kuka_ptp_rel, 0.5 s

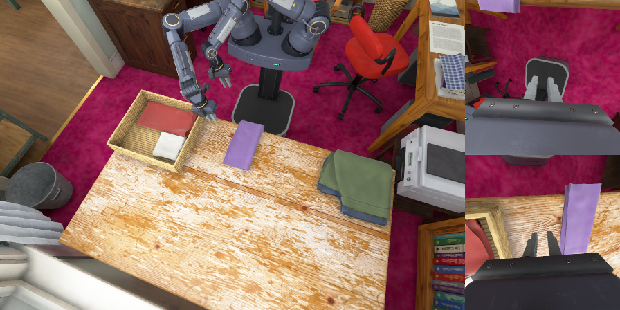R joints 36 74 59 75 -65 66 -152, 575 -162 862, 0 34 -94, -2 94 34, 20. L joints -78 86 -39 72 23 66 45, 340 -166 862, 0 34 -94, 2 -94 -34, 20. Torso joints 566. Base. Camera 1139 170 1837, -38 -16 -91, -31 95 -4

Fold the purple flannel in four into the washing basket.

R: PTP_REL {A1 3.46, A2 -1.53, A3 0.14, A4 6.27, A5 -0.95, A6 -5.86, A7 5.71}
R: GRIP(25.6)
L: PTP_REL {A1 -0.45, A2 -2.39, A3 -1.09, A4 8.02, A5 -3.33, A6 -6.71, A7 -5.66}
L: GRIP(24.7)
